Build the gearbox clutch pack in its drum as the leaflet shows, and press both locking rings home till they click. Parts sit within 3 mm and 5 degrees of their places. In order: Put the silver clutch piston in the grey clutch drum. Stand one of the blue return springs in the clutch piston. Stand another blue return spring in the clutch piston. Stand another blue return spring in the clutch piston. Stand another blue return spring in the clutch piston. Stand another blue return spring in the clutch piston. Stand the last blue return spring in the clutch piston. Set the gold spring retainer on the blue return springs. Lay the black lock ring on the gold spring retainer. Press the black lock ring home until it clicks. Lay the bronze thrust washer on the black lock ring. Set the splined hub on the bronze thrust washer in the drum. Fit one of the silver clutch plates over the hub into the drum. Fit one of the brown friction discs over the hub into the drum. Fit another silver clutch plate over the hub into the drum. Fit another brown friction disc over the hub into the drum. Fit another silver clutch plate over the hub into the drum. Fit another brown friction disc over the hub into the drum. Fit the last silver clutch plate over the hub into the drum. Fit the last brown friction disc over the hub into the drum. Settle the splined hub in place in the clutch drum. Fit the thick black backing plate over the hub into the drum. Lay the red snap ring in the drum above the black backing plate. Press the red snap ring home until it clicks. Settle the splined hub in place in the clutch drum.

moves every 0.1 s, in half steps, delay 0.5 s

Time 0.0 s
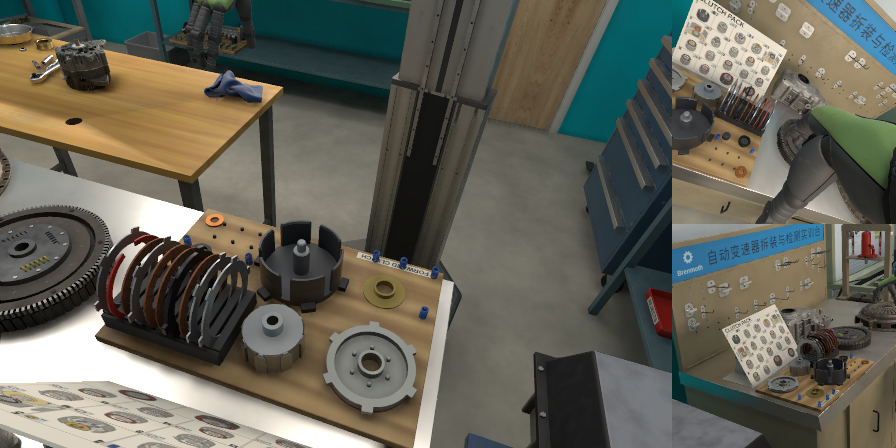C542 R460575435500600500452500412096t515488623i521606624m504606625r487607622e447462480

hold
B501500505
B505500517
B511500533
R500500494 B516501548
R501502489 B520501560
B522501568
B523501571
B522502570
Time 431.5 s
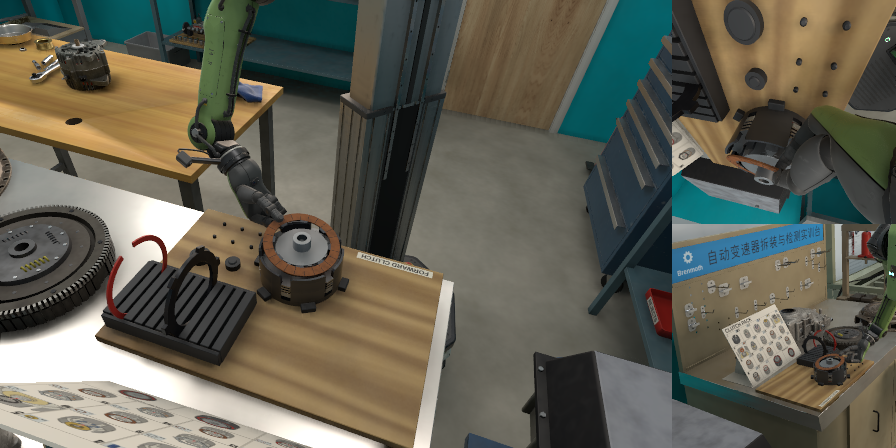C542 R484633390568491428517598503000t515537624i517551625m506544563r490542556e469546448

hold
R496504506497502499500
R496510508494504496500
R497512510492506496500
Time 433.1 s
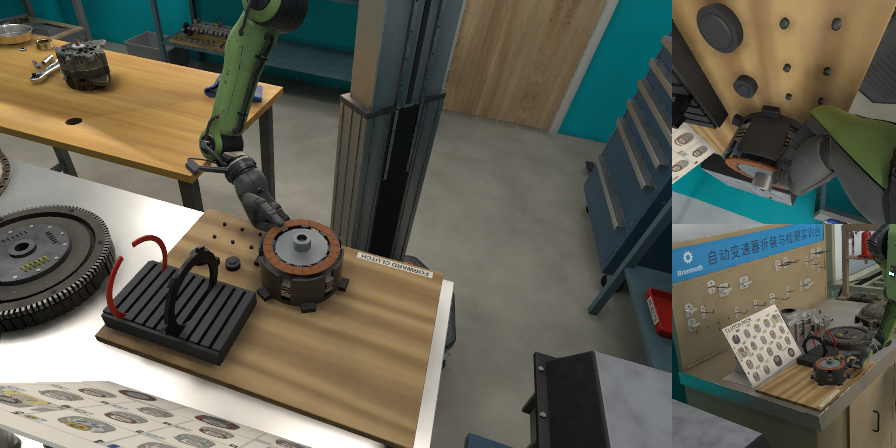C542 R485638392561481423523597494000t516536625i517549625m506545563r490543555e478557448

hold
R497502503
hold
hold
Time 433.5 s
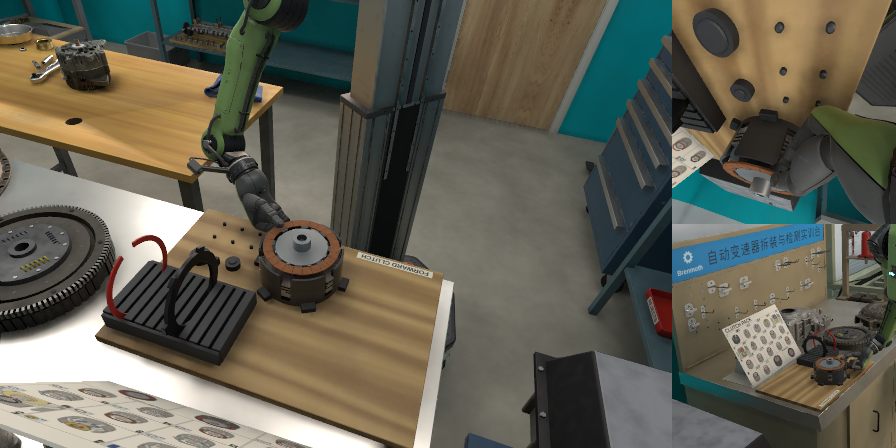C542 R484639392561483422520598495000t516534625i518546624m506545563r490543555e478557449

R496500501500500500500
R494496502501498502500
R494492500501496502500
R496492499501496502500
R496494499t503515495i501495498
R496494501498498501500
hold
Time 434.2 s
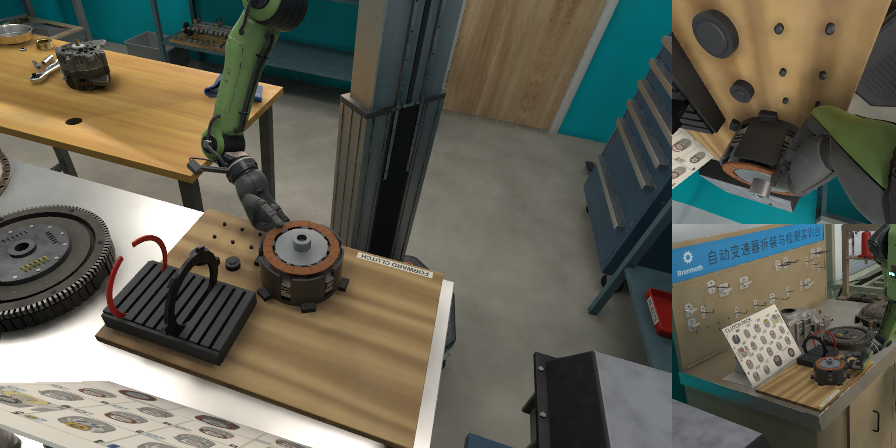C542 R484639392561483422520598495000t516534625i517547624m506545563r490543555e478557449

R497498503500500500500t502512496i501490497
hold
hold
hold
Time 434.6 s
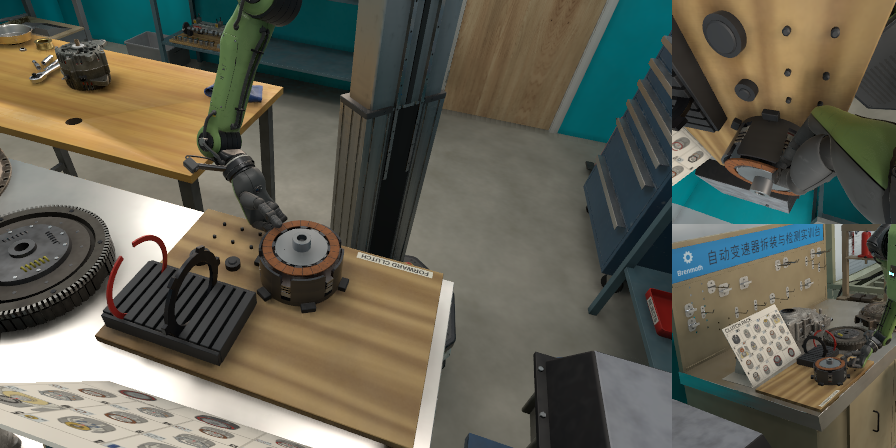C542 R484638392563485424519598496000t516538624i517552626m506545563r490543555e476554449

R501498502
R501496502502498499500
R501496502
R501496502
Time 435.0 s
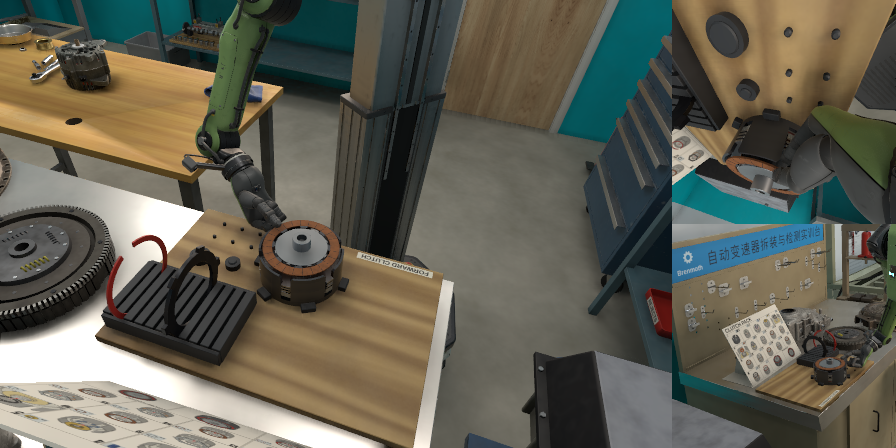C542 R483637392563485424519598496000t516539624i516553626m506545563r490543555e476554449

hold
hold
hold
R501498502501498502500
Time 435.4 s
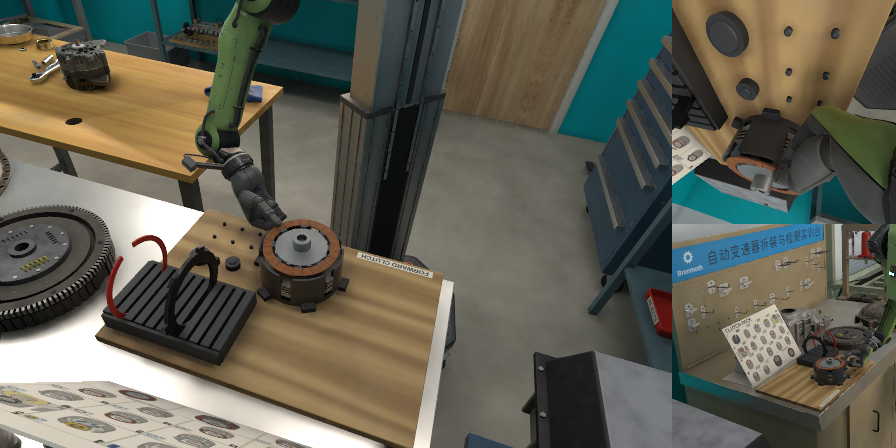C542 R483637392564485424519598497000t516539624i516553626m506545563r490543555e475553449

R502498499
hold
hold
R503502501500500500500
R503504501500502500500
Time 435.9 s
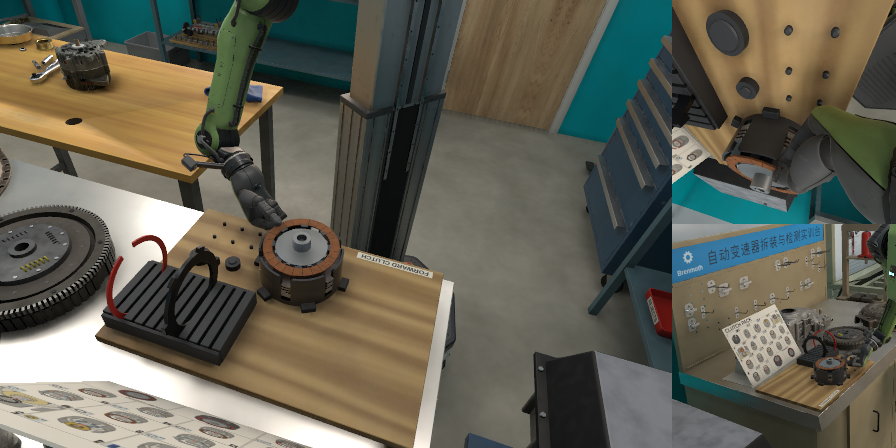C542 R483637392564485425519598497000t516539624i516553626m506545563r490543555e475553449

R503506501500502500500
R501506502501502502500
R501506502
R501504502500502500500
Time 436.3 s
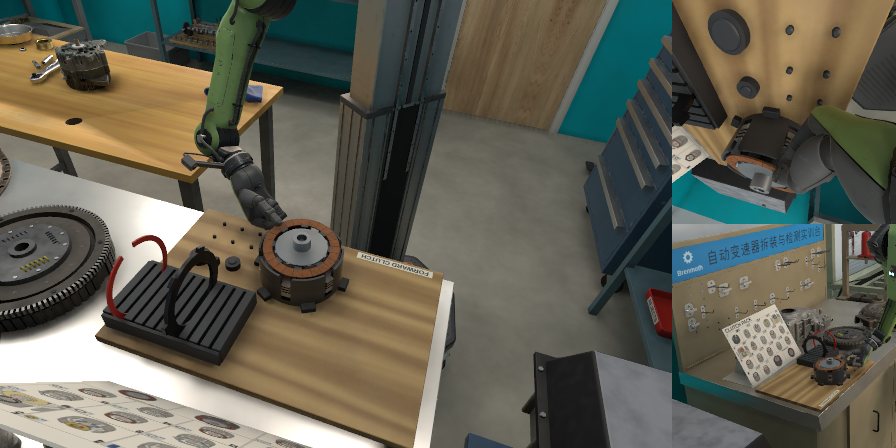C542 R484637392565486425518598498000t516539624i516553626m506545563r490543555e474552449

R500504500
hold
hold
hold
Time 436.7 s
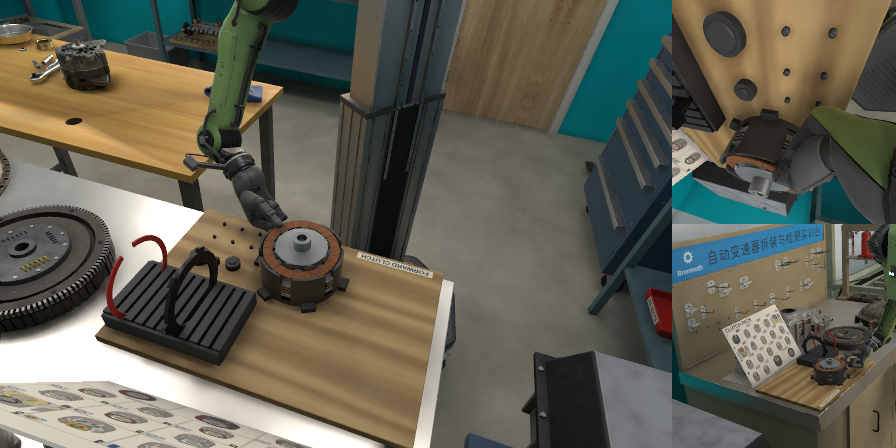C542 R484638392564487424517598498000t516539624i516553626m506545563r490543555e475553450

R500502500508500505500
R499504498515500512500
R496502495522498520500
R496500495528498524500
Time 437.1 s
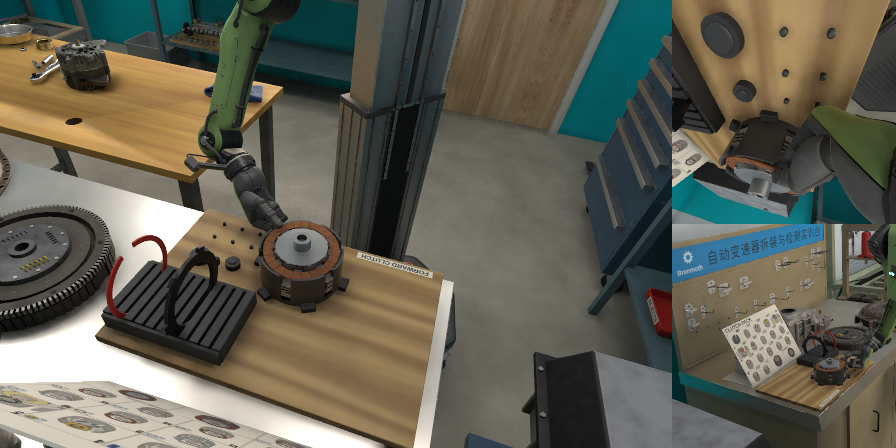C542 R484638392563487423517598498000t516538624i517551626m506545563r490543555e475554450

R501496497528500524500
R503494503522500520500
R504496505513500512500
hold
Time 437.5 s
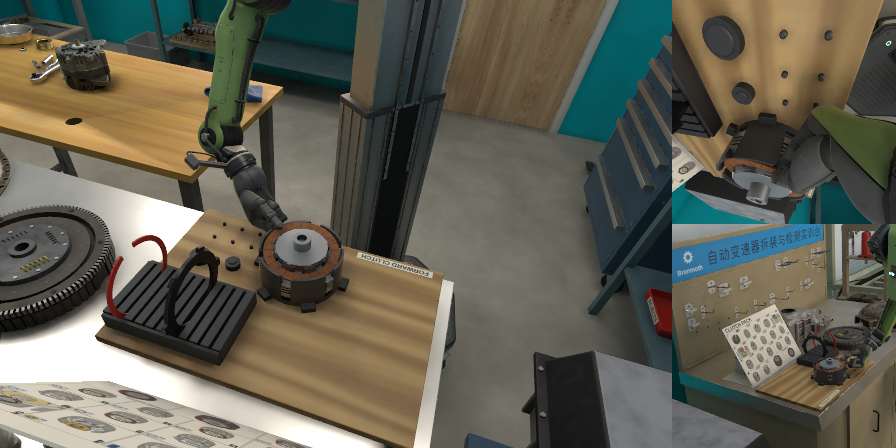C542 R484639392564496423512599505000t516537625i517550625m506545563r490543555e473550450

hold
R501498502
Rt501509497i501494498
R499496503500498500500t500503499i500498499
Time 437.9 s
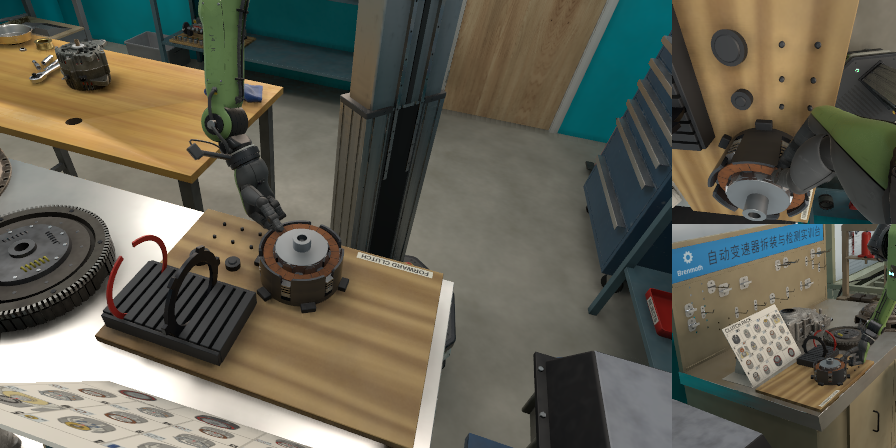C542 R484639392563520425496597522000t516538624i517551625m506545563r490543555e464538449

R495492504500496500500t500499500i500501500
R492492507500496500500t500497500i500501500
R491494510500496500500t501496500i500502500
R488496513t500496500i499503500
R485498516t500496500i499509499m500498504r500498504
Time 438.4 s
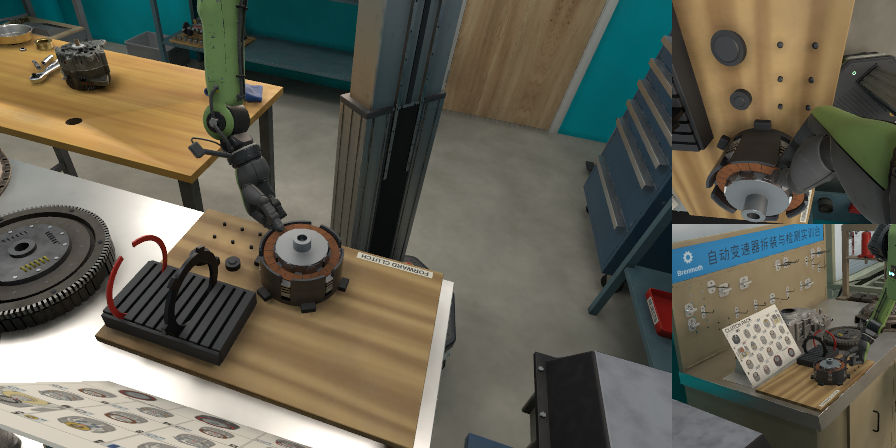C542 R484639392563521425496597523000t516538624i517551626m506545563r490543555e463537449

R483492517499496498500t499499500i499507500m500499504r500497506
R483480517498490494500t499500500m500500506r500497507
R483462513497482491500m500500503r500499506
R484448510495476487500m500498505r500500504
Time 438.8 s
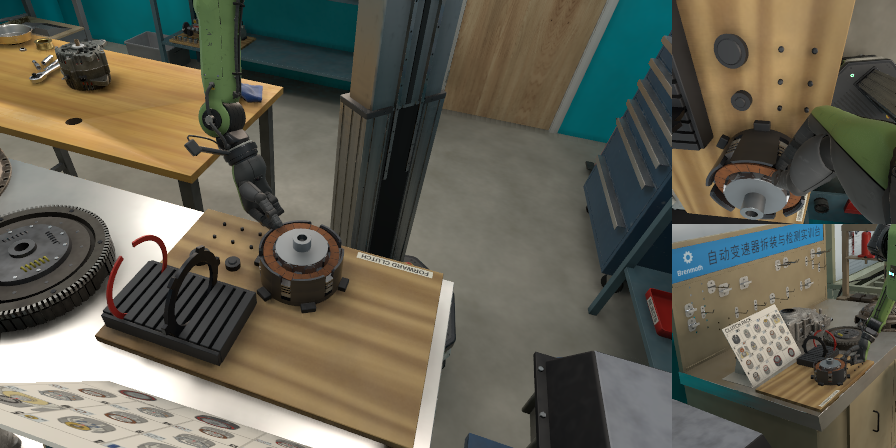C542 R483638393565521427495597523000t516536624i516553626m506545563r490543555e462535449

R488444509495474485500m500498504r500500503
R490448508495478485500m500500505
R495468504497486491500m500500502r500500501
R498488501m500501502
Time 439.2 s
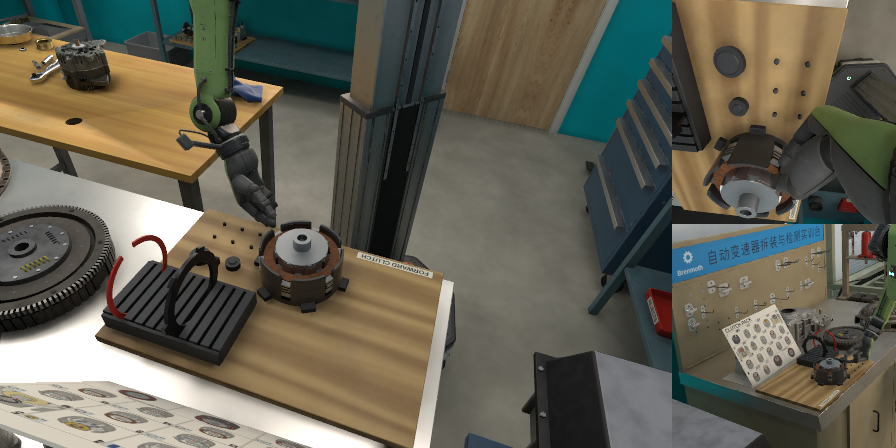C542 R479636397568519429496597522005t515533624i515561626m507544567r490540561e461534449

hold
hold
hold
hold
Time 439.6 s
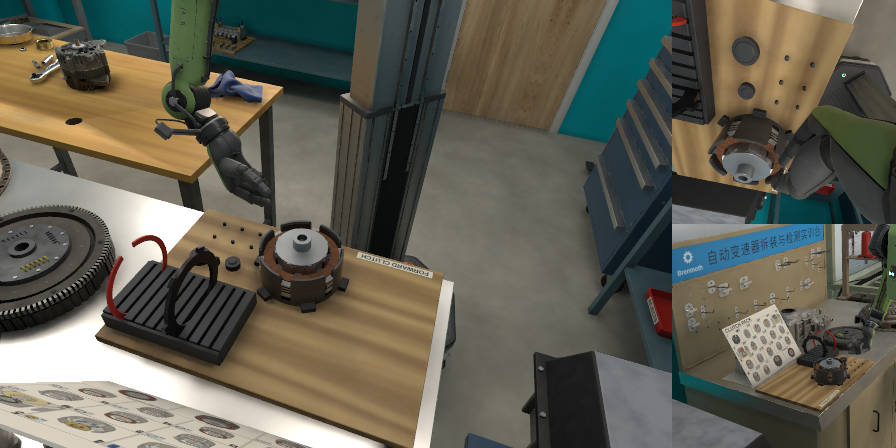C542 R477625399581509442502598519004t515533624i515561626m507543572r490540566e458528444

R511492494512510485500t500492500i500508500
R520484486527522469500t500483500i500516500
R529484481538528463500t500476500i500523500
R532486478544528463500t500474500i500526500
R538492475547528466500t500473500i500526499
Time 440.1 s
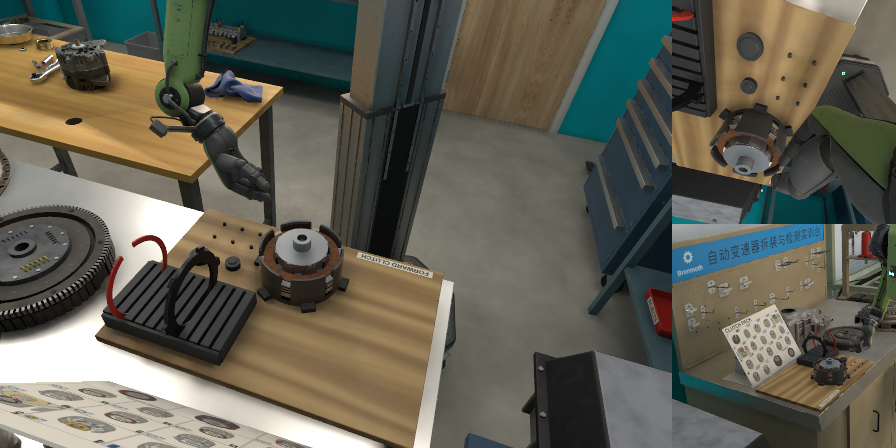C542 R477623399582508444503598518004t515533624i515561626m507544574r490540566e458527443

R543498472549528471500t500478498i500521497
R547502470551526477500
R547506470553528481500
R548512469553530487500i500503499
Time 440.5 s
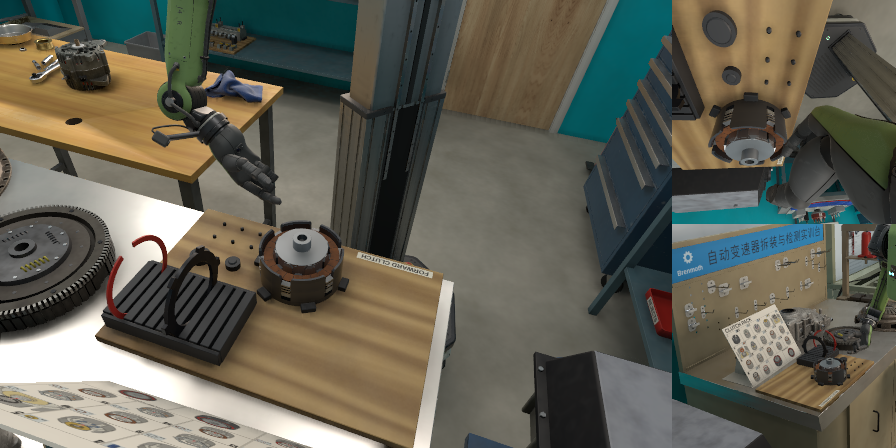C542 R482620395572505431532587539039t515510625i515585626m507544574r490540566e458527441

R550514469552532490500
R550514469549534495500
R550516469550538497500
R548516469547544500500
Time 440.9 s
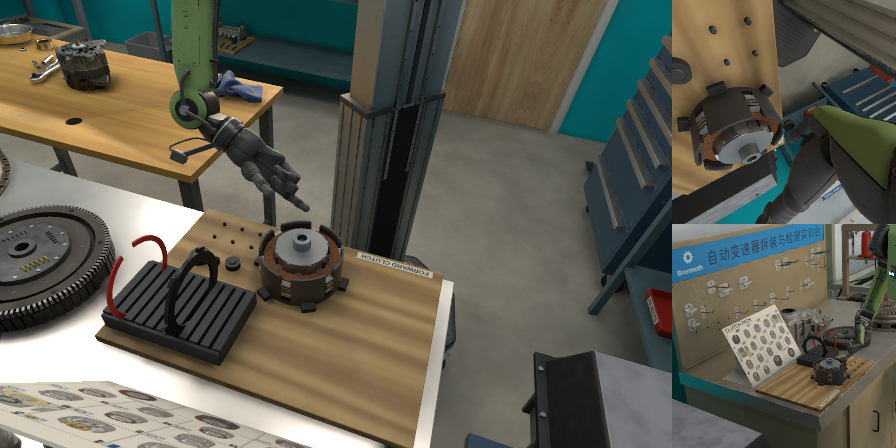C542 R489621389561518422553564556069t515489623i515602625m507544574r490540566e458526438

R547514470545548501500
R545512471540552505500
R540508475536558506500
R532506478532560505500
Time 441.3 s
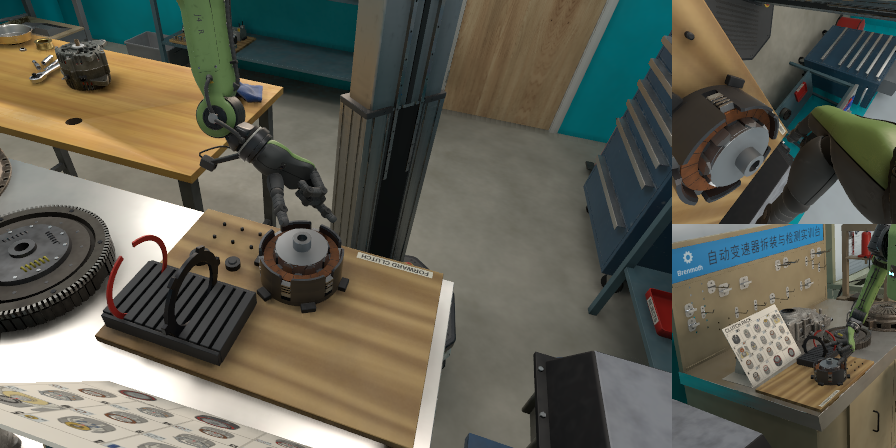C542 R499625382543544421571538560071t515488623i515604624m507544574r490540566e458525433

R525500480527564505500
R519498482523566504500
R516494486518566504500
R510490488515566501500
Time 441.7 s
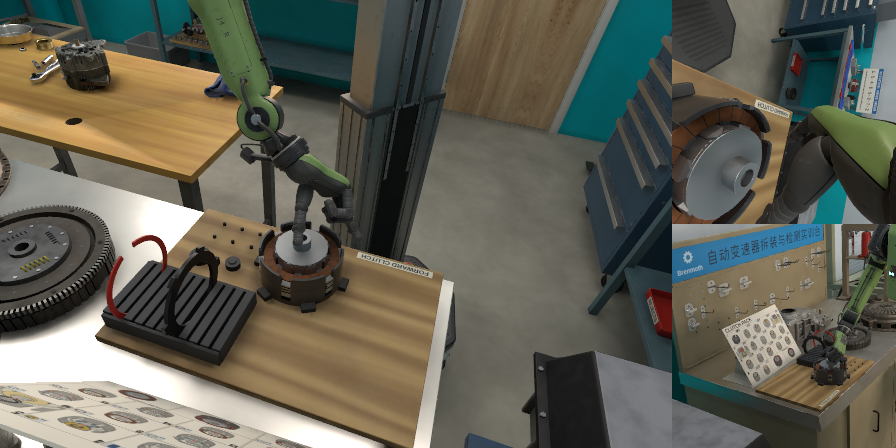C542 R508629376514568428589524539071t515488623i515604624m507544574r490540566e458525428

R506488487513568500500
R500488489510568498500
R499488492508568497500
R497488492505568496500
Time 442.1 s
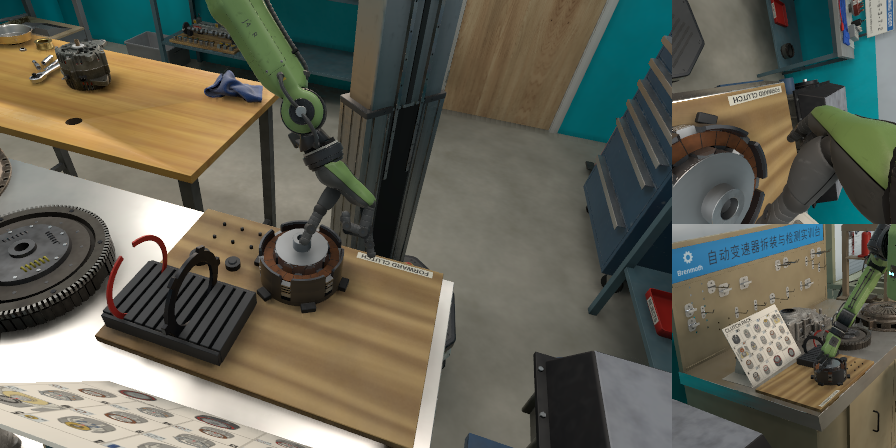C542 R512629373480581444597522498071t515488623i515604624m507544574r490540566e460529428

R496488495502568495500
R494490496502568495500
R494490496500564494500
R494492496499544496500
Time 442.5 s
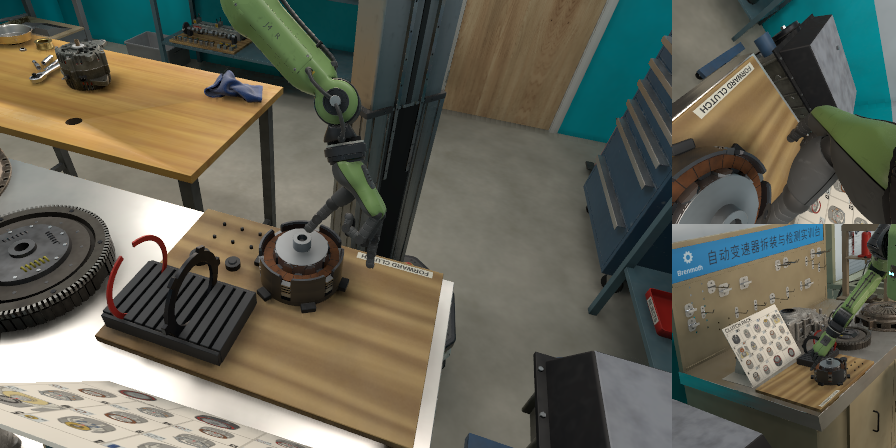C542 R512627371457586471582524449071t515488623i515604624m507544574r490540566e463536430

R497496497499522498500
R497498499499510498500
R498498501499508498500
R498498501499510498500
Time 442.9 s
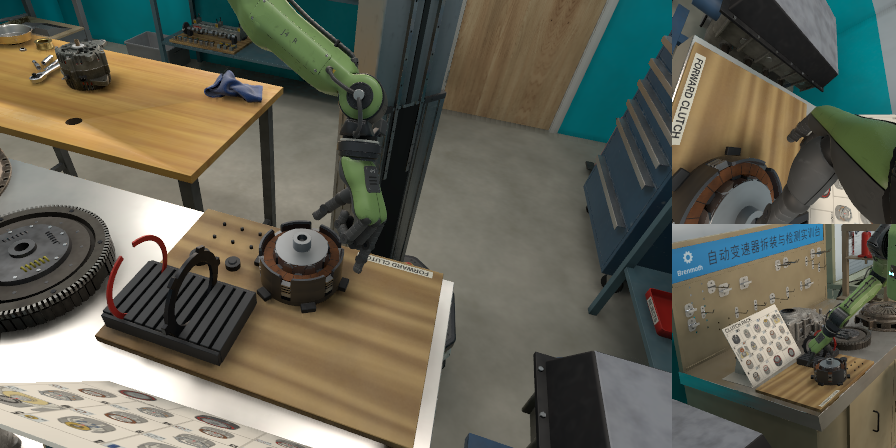C542 R511624371453588496549522416071t515488623i515604624m507544574r490540566e467543431

R497498499499516498500
R496496499499524498500
R496496499497532497500
R491494499495546493500
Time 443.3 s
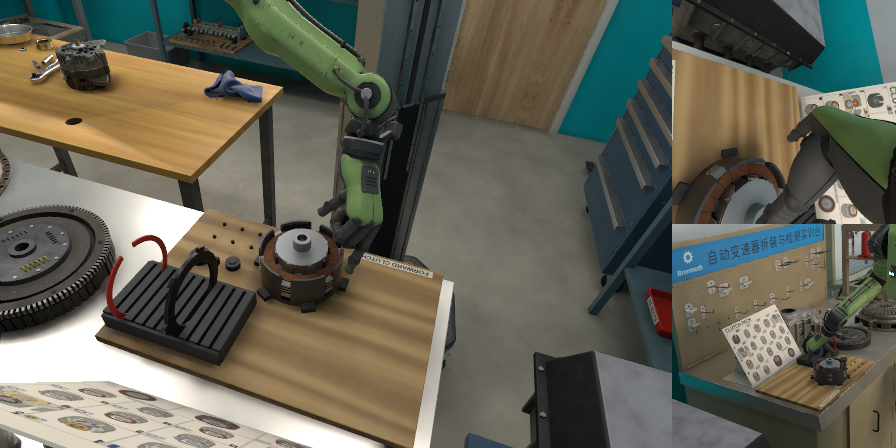C542 R510624371454589501539521411071t515488623i515604624m507544574r490540566e467544431

R485494501490560491500
R482494502488566490500
R482494504486566490500
R481494505483566489500
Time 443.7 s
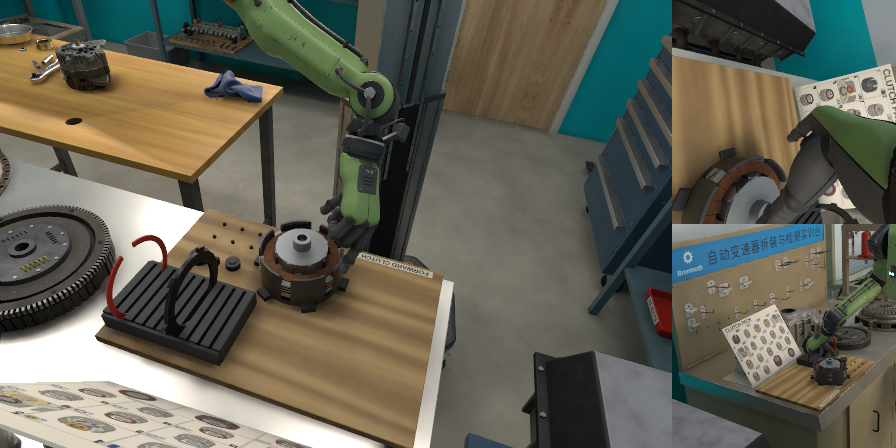C542 R509623372456589507526520406071t515488623i515604624m507544574r490540566e468545431

R481496507481566490500
R480498509479564489500
R481498511477564489500
R479498512475564490500
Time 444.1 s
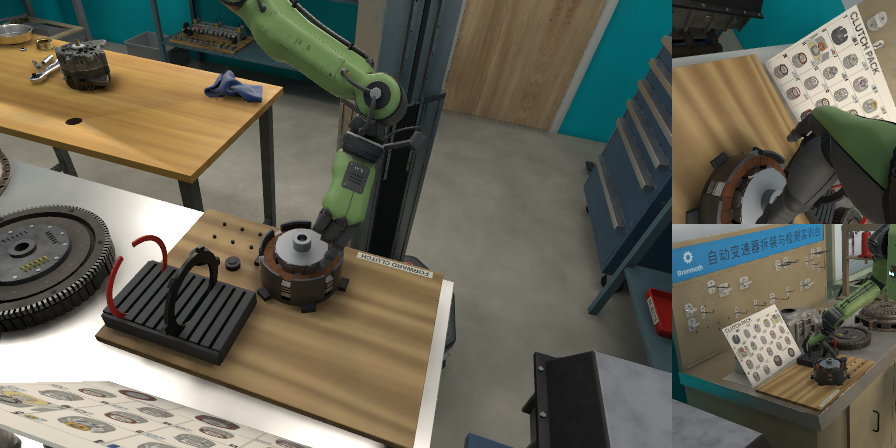C542 R507623372468593517485513402071t515488623i515604624m507544574r490540566e470547431

R480500514474562488500
R480502516472562489500
R480504516471562489500
R480504516471560491500
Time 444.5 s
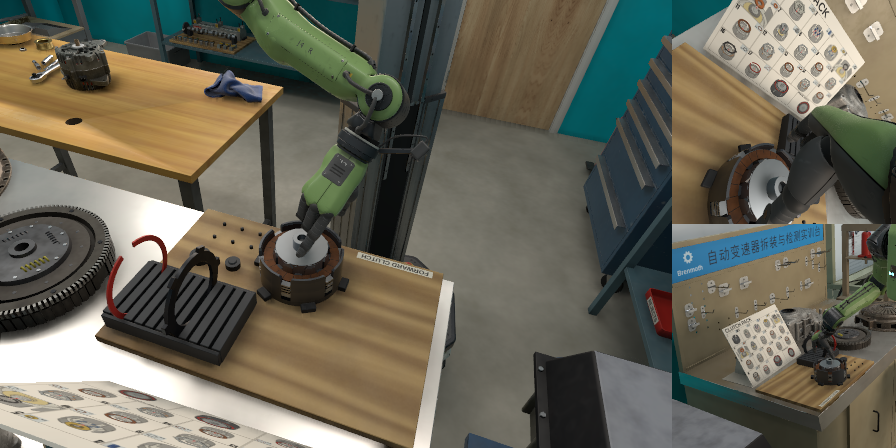C542 R503622374484598515441503419071t515488623i515604624m507544574r490540566e471549431

R482504515471560491500
R484504514471556491500
R488504513474546493500
R493502509486528497500
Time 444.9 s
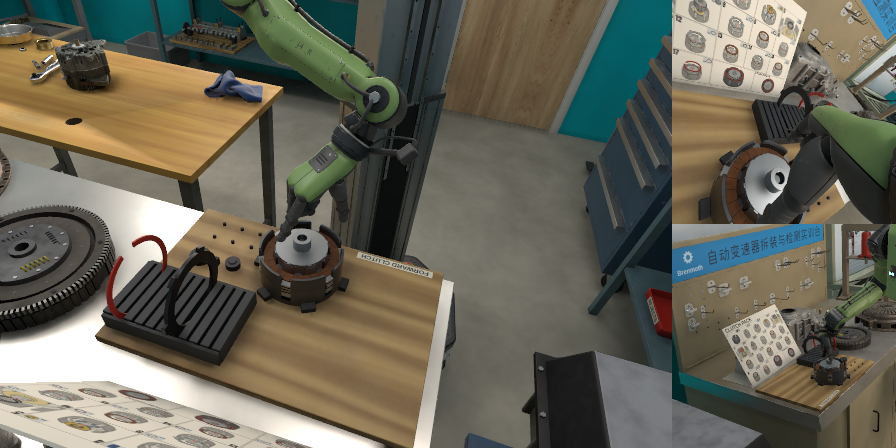C542 R500623377496600500411496455071t515488623i515604624m507544574r490540566e471549433

R497500503496510499500
hold
hold
R502500499
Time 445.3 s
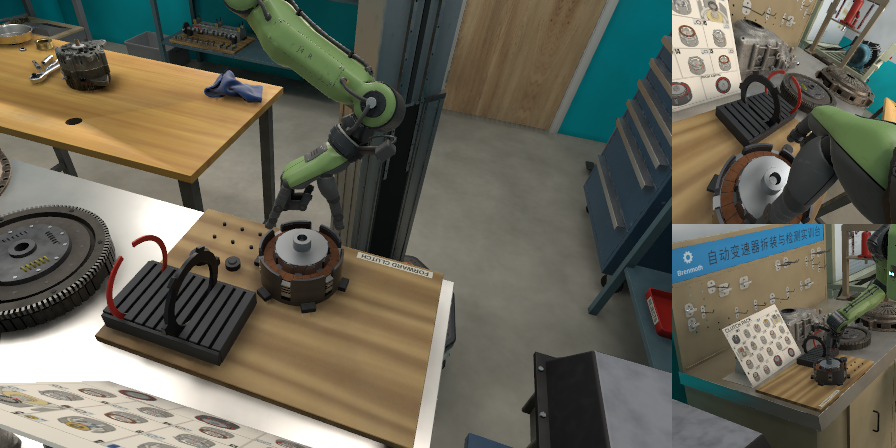C542 R496623379498598479400497496071t515488623i515604624m507544574r490540566e472551436

hold
hold
hold
hold
hold
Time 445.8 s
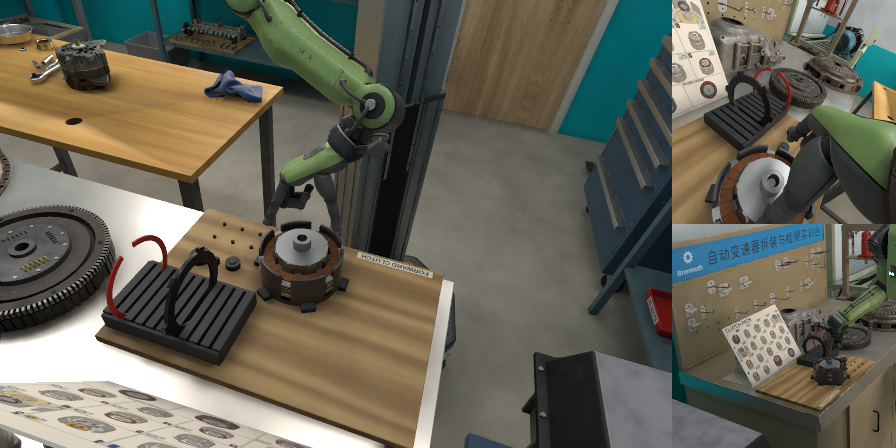C542 R495624379497597475400498504071t515488623i515604624m507544574r490540566e473551437

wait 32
R499518498504500499500
R499536496508502499500
R499542498510502498500
R501540497510502498500
R500532500508500499500
R500524500506500500500
R500520500504500501500
